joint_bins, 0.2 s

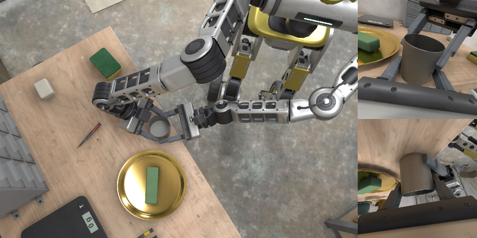R joints 110 6 126 80 79 99 -157, 450 -358 58, 10 69 -72, -99 15 0, 67. L joints 70 -23 -111 53 -36 -21 -56, 450 -357 19, 45 -88 -18, -89 -46 0, 67. Torso joints 386. Camera 622 -261 1016, -22 -4 -98, -23 97 1

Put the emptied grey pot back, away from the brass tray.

128 128 128 128 128 128 128 143 128 128 128 128 127 128 128 214 128
